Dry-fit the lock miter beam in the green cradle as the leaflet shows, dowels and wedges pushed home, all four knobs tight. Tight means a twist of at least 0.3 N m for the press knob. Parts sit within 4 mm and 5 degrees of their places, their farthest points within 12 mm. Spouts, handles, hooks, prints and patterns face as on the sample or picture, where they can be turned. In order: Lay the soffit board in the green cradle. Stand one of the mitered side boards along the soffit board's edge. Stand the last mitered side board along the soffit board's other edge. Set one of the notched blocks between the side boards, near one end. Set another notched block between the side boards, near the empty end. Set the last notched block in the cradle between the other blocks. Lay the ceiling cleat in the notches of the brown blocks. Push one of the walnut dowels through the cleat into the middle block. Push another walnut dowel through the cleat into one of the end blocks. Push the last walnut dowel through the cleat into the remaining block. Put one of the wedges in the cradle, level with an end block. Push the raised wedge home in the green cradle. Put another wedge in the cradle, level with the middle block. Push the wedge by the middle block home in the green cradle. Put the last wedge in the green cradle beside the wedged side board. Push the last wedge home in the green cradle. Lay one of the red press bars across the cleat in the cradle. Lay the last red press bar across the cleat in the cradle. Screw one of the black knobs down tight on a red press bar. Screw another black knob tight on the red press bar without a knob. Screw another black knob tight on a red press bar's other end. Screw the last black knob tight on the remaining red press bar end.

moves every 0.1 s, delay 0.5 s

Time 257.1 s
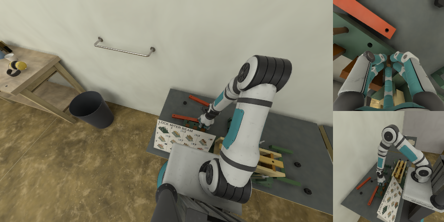C560 R573719342499600500582500442025t500480646i519494647m512516646r488516647l480494647e566560312

Rt500505500i495501500m496495500r503496500l506502500
Rt500505500i495502500m496495500r503496500l506502500
Rt500505500i495502500m496495499r503495500l506502499
Rt500505500i495502500m496495499r504495500l506502499
Rt500501500i498501499m498498499r502498499l503501499
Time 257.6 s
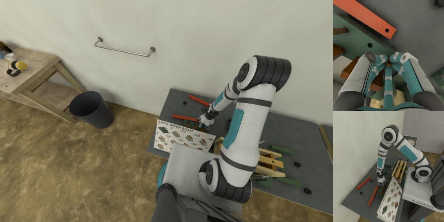C560 R573719342500600500582500442018t500484647i516495647m510514647r490513647l484495647e566560312

Rt500511492i483505488m489485488r511486488l518506488
Rt500522484i469510474m480473474r519474474l532510474
R501500499t500529476i461513462m476466461r524467462l540512461
Rt500528478i463513464m477467463r523468464l539512462
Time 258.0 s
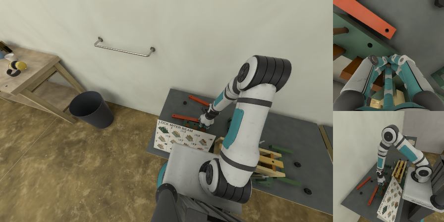C560 R573719342500600500582500442009t500488647i512496648m507510648r492510648l488496648e566560312

R501495499
R500488499l538513463
R501480498
R502474497
